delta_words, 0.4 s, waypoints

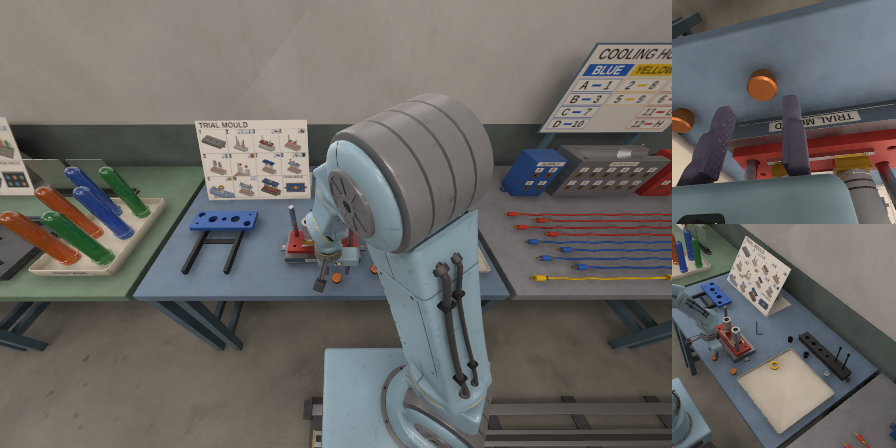R -19 557 337, 0 100 0, -100 0 -2, 44. Base. Head 0 47. Camera 617, 0 73 68, 100 0 0

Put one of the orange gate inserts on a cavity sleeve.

R right 3 down 32 away 2 E499500
